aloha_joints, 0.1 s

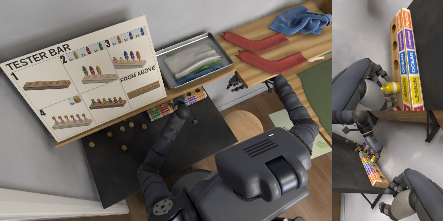R joints 1 52 6 81 118 -74 -73, 469 -386 73, 16 50 -85, 52 69 50, 10, tips 15 29 124, 15 65 125, 6 43 74, -10 40 66, -21 39 60. L joints 35 2 -55 92 -2 -69 -8, 572 -70 55, 52 30 -80, -54 84 -4, 21, tips 14 -22 124, 16 -72 126, 6 -44 72, -10 -41 62, -22 -39 57. Torso joints 671. Base. Camera 98 219 1085, 38 -20 -90, -47 -88 0
[0.611, 0.037, -0.958, 1.612, -0.033, -1.209, -0.142, 0.22, 0.014, -0.022, 0.124, 0.016, -0.072, 0.126, 0.006, -0.044, 0.072, -0.010, -0.041, 0.062, -0.022, -0.039, 0.057, 0.026, 0.914, 0.111, 1.410, 2.062, -1.296, -1.277, 0.11, 0.015, 0.029, 0.124, 0.015, 0.065, 0.125, 0.006, 0.043, 0.074, -0.010, 0.040, 0.066, -0.021, 0.039, 0.060, 0.671, 0.000, 0.000, 0.000]

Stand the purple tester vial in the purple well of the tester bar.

[0.612, 0.037, -0.958, 1.613, -0.033, -1.210, -0.142, 0.23, 0.014, -0.021, 0.124, 0.015, -0.072, 0.126, 0.006, -0.044, 0.074, -0.010, -0.040, 0.065, -0.021, -0.039, 0.059, 0.026, 0.914, 0.111, 1.411, 2.062, -1.296, -1.277, 0.11, 0.015, 0.029, 0.124, 0.015, 0.064, 0.125, 0.006, 0.044, 0.074, -0.010, 0.040, 0.066, -0.021, 0.039, 0.060, 0.671, 0.000, 0.000, 0.000]
